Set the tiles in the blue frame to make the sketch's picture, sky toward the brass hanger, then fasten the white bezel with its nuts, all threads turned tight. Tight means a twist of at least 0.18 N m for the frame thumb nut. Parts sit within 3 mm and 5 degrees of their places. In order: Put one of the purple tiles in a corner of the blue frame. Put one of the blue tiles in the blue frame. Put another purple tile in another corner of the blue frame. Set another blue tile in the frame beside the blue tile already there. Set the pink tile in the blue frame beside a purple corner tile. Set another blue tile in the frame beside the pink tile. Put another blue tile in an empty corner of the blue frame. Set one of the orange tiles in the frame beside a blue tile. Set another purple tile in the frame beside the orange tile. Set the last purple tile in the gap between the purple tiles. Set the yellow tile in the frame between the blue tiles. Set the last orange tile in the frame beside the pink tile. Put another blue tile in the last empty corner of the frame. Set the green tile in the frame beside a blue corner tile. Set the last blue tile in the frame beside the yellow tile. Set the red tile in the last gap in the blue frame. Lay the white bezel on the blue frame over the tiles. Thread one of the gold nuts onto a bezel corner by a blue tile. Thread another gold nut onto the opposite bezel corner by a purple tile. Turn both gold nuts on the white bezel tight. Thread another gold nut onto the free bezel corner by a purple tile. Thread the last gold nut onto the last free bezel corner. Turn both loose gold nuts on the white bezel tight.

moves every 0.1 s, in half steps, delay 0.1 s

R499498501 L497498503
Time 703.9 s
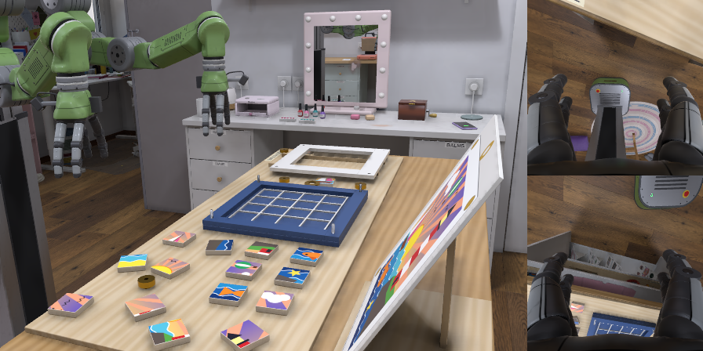C516 R403568517500600500506500600126t518426647i518574647m482574647r482426647e350532566 L466567604500600500494500400126t518574647i518426647m482426647r482574647e400520642

R499492501 L499492501
R497478503e501482499 L499480501e501480499
R497466503e500468500 L499464501e501468499
R497460503e501462499 L497460503e500462500
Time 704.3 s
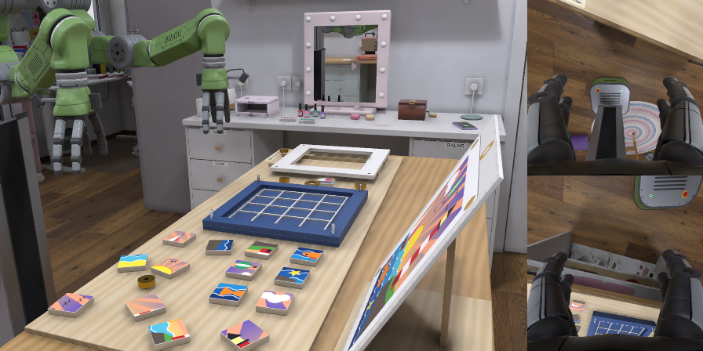C516 R403564517500600500506500600126t518426647i518574647m482574647r482426647e350529566 L466563604500600500494500400126t518574647i518426647m482426647r482574647e400517642

R497470503e501470499 L497470503e500468500
R499484501 L497484503
hold
hold
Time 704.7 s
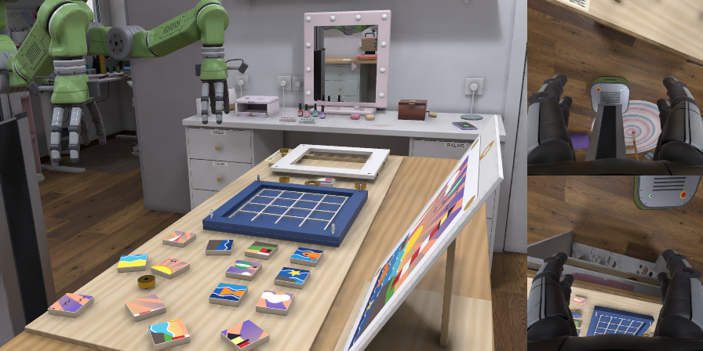C516 R403560517500600500506500600126t518426647i518574647m482574647r482426647e350525566 L466560604500600500494500400126t518574647i518426647m482426647r482574647e400513642

hold
hold
R521502501t500503500i500498500m500498500r500502500 L490502521500492500500
R548508499500498500500t500508500i500492500m500492500r500508500e531500480 L485508547500484500500
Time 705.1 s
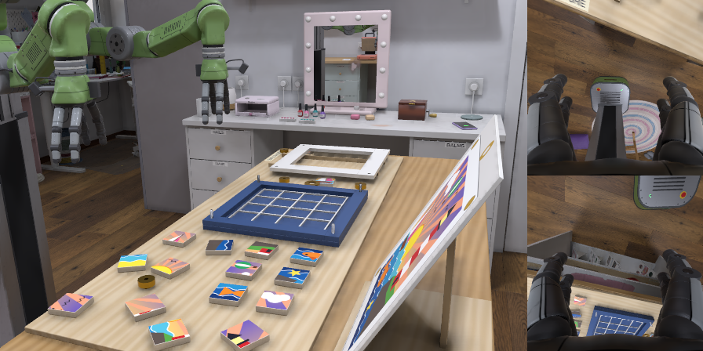C516 R405560517500600500506500600126t518427647i518573647m482573647r482427647e351525565 L465560605500600500496500400126t518574647i518426647m482426647r482574647e400513643

R585518505500496500500t500512500i500488500m500488500r500512500e551498471 L476518582500478500500
R613526510499496499500t500511500i500489500m500489500r500511500e569496467 L470524614500472500500
R632532514499496499500t500508500i500489500m500489500r500511500e582498468 L464532635500470500500
R640534517497494497500t500506500i500489500m500489500r500511500 L461532643501470501500
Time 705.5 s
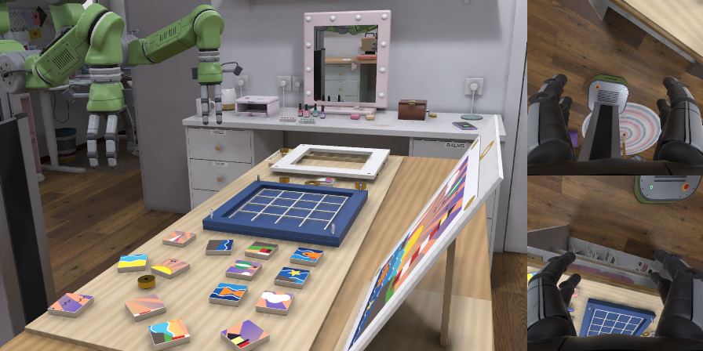C516 R427566518498600501503499600103t518440647i518560647m482560647r482440647e365524558 L460564626501600499514499401126t518574647i518426647m482426647r482574647e390521655

R640534517499494496500t500504500i500489500m500489500r500511500 L457532645500470503500
R639534515t500505500i500489500m500489500r500511500 L459530645501470501500
R636534512499496496500t500507500i500489500m500489500r500511500 L459532645501468501500
R626530511497494494500t500508500i500489500m500489500r500511500 L459532642503468503500
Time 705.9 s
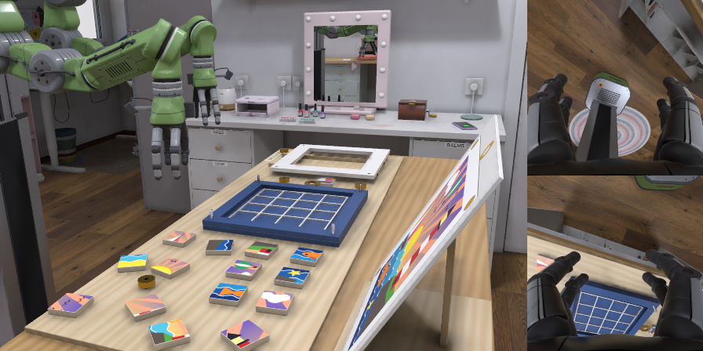C516 R456574521498600501500499600083t518447647i518546647m482546647r482453647e388522552 L451571656501600499536498407126t518574647i518426647m482426647r482574647e377529668

R596520510t500509500i500489500m500489500r500511500 L461532638503470503500
R562512508t500509500i500488500m500488500r500512500 L462530628501472501500
R528504505t500509500i500490500m500490500r500510500 L469522598501474501500
Rt500508500i500495500m500495500r500505500 L480514564501480501500
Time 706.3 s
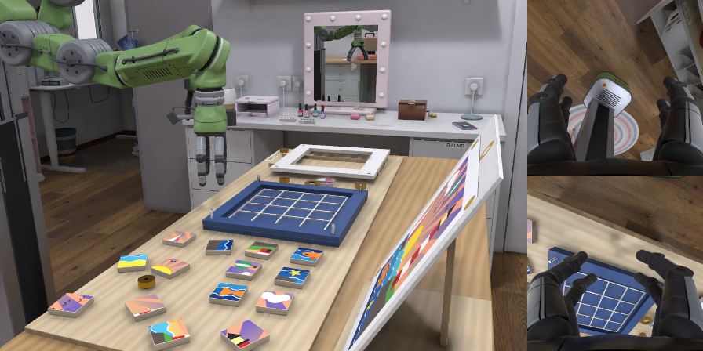C516 R471577522499600500498500600059t518458647i518533647m482533647r482467647e400518551 L444577682501600499555499416126t518574647i518426647m482426647r482574647e369532674

R497498500500498497500t500511500i500497500m500497500r500503500 L489506531503488500500
Rt500503500i500494499m500494499r500506499
Rt500510498i500483496m500483496r500517496 L499500501501500501500
Rt500504500i500499500m500499500r500501500
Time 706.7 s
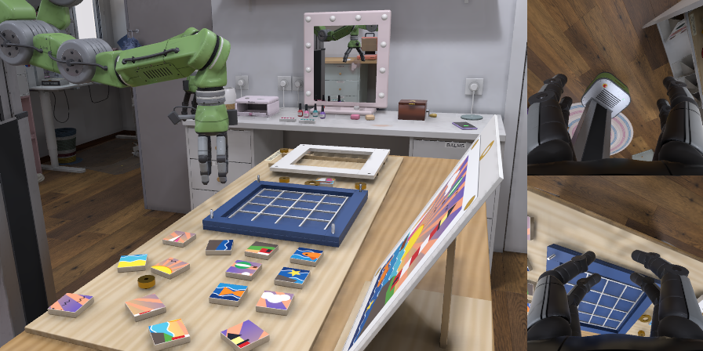C516 R471577522500600500497500600043t518466647i518526646m482526646r482474646e400518551 L443578686500600500559499419126t518574647i518426647m482426647r482574647e368533675

Rt500504500
hold
hold
R496498501i500502500m500502500r500498500 L496498501
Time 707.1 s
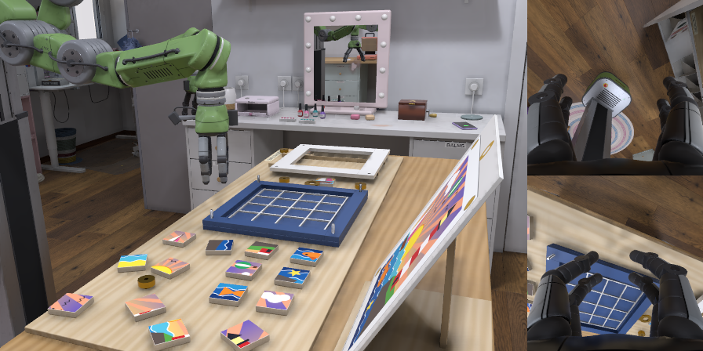C516 R471577522500600500497500600042t518470647i518529647m482529647r482471647e399518551 L443578686500600500559500419126t518574647i518426647m482426647r482574647e368532675

R496496501 L496496501
hold
hold
hold
B502499499
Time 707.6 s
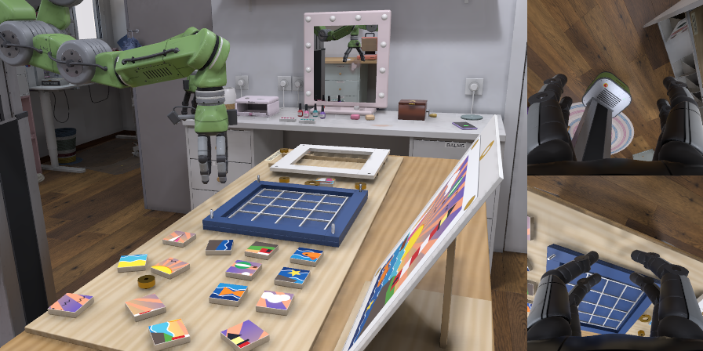C516 R471577522500600500497500600043t518470647i518530647m482530647r482470647e399518551 L443578686500600500559500419126t518574647i518426647m482426647r482574647e368532675

B507496496
B514492492
B522487488
B529482484
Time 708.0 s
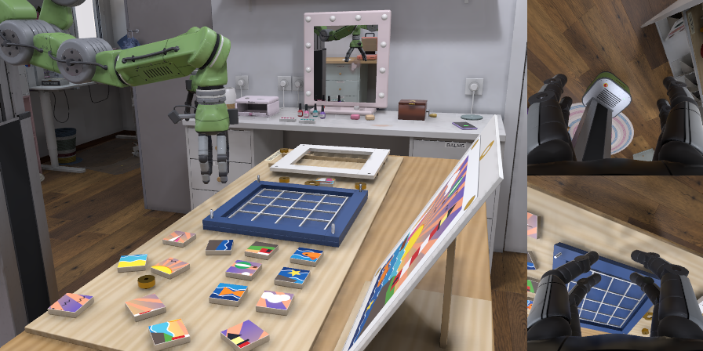C516 R473576516500600499500501600043t518470647i518530647m482530647r482470647e403518546 L449578681500600499557499418126t518574647i518426647m482426647r482574647e375532671

R503506494 B536478480
L501500496 B542475477
B546472474
B550469472
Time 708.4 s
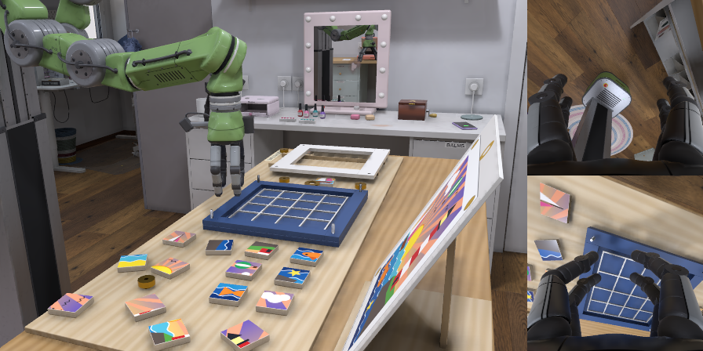C516 R483577495500600500506500600043t518470647i518530647m482530647r482470647e414518529 L469578660500600500551500414126t518574647i518426647m482426647r482574647e394532656

B552468470
B554467470
B554467470
B553467470
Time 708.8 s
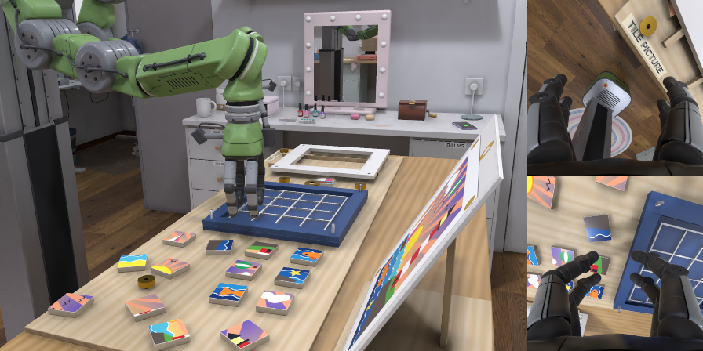C516 R492577466500600500515500599043t518470647i518530647m482530647r482470647e426518506 L493578632500600500544500410126t518574647i518426647m482426647r482574647e417532634

B551468471
B548470472
B545473475
B539476478
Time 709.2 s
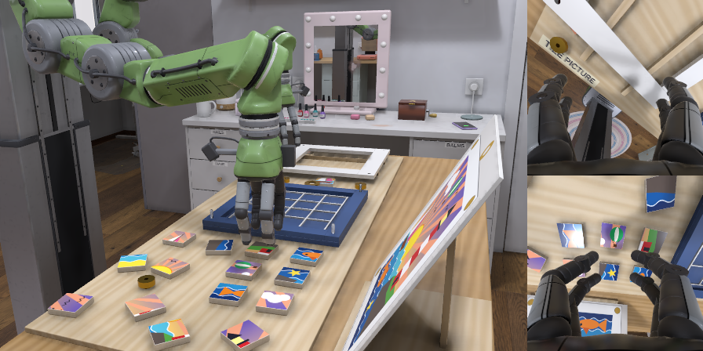C516 R498578438500600500523500597043t518470647i518530647m482530647r482470647e435519484 L513578603500600500536500407126t518574647i518426647m482426647r482574647e437532612

B534480481
B527484485
B520488489
B512492493
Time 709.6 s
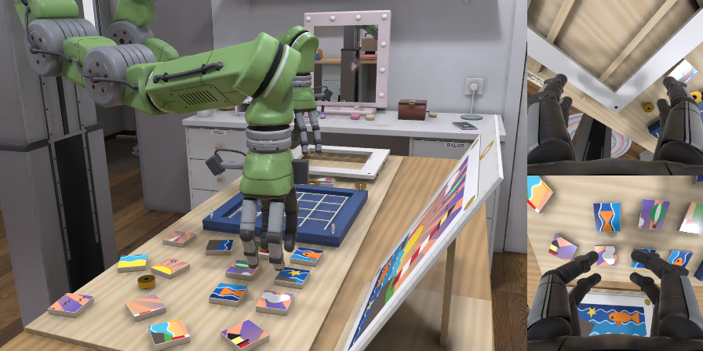C516 R501578422500600500527500596043t518470647i518530647m482530647r482470647e440519471 L523578586500600500532500405126t518574647i518426647m482426647r482574647e448532599

hold
hold
hold
R499496504
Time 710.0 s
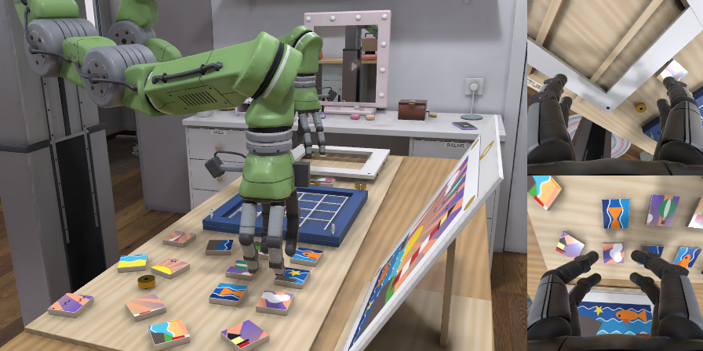C516 R500577421500600500528500596043t518470647i518530647m482530647r482470647e441519470 L523578585500600500531500405126t518574647i518426647m482426647r482574647e449532598

hold
hold
hold
hold
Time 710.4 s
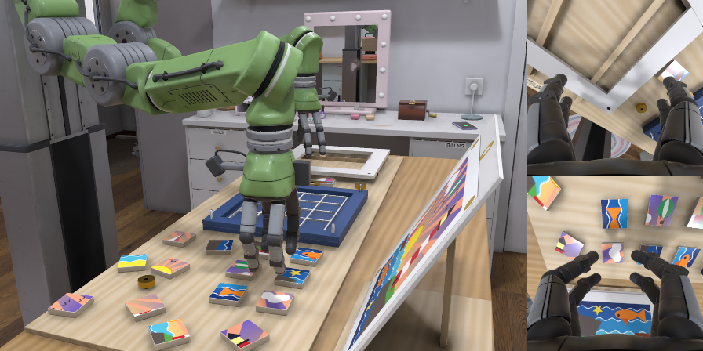C516 R501577420500600500528500596043t518470647i518530647m482530647r482470647e441518470 L524578585500600500531500405126t518574647i518426647m482426647r482574647e449532597

hold
hold
R499502501
R500530497
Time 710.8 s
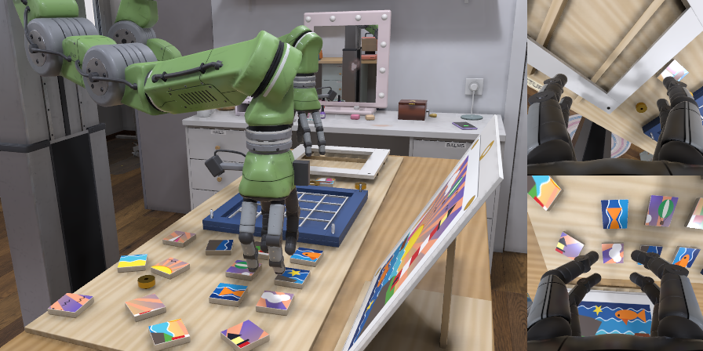C516 R501577420500600500528500596043t518470647i518530647m482530647r482470647e441519470 L523578585500600500531500405126t518574647i518426647m482426647r482574647e449532597

R501556493
R500558494
R499544499
R496530501
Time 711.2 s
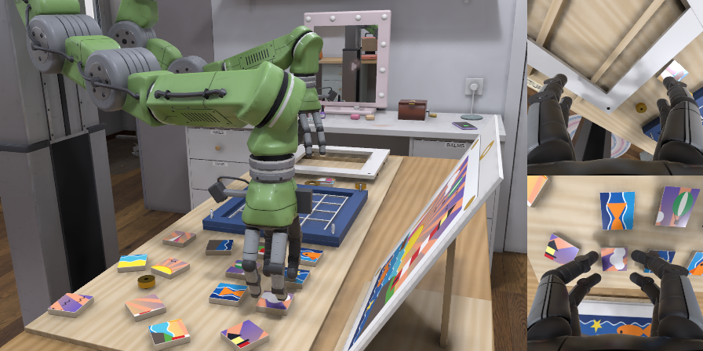C516 R501589419500600500528500596043t518470647i518530647m482530647r482470647e442521469 L524578585500600500531500405126t518574647i518426647m482426647r482574647e449532597

R497520503t500503500i500497500m500497500r500503500
R499510501t500505500i500495500m500495500r500505500
R499504501t500505500i500495500m500495500r500505500
Rt500505500i500495500m500495500r500505500
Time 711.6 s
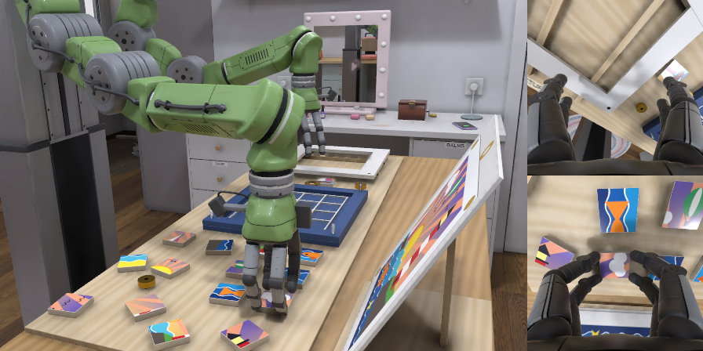C516 R501592419500600500528500596036t518474647i518526647m482526647r482473647e442522468 L523578585500600500531500405126t518574647i518426647m482426647r482574647e449532597

Rt500504499i500494499m500494499r500506499
Rt500506498i500491497m500491497r500509497
R497502503t500508498i500488497m500489497r500511497
Rt500507498i500489497m500489497r500512497
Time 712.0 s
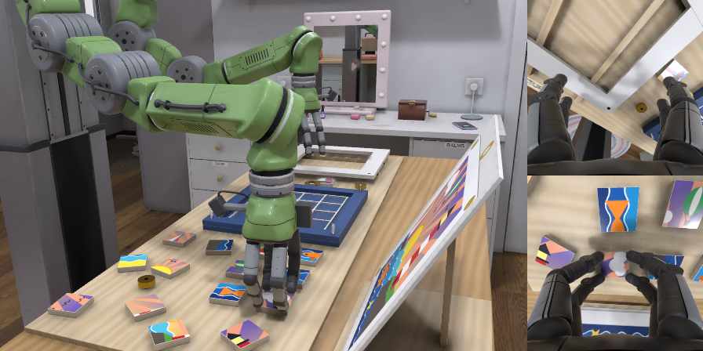C516 R501591419500600500528500596028t518479646i518523646m482523646r482476646e442522469 L524578585500600500531500405126t518574647i518426647m482426647r482574647e449532597

Rt500507498i500488496m500488496r500513496
R496496501t500508498i500487496m500487496r500515496
R496486501t500509497i500485495m500485495r500516495
R499470501t500510497i500484495m500484495r500518495
R499458504500496500500t500511496i500483494m500482494r500519494
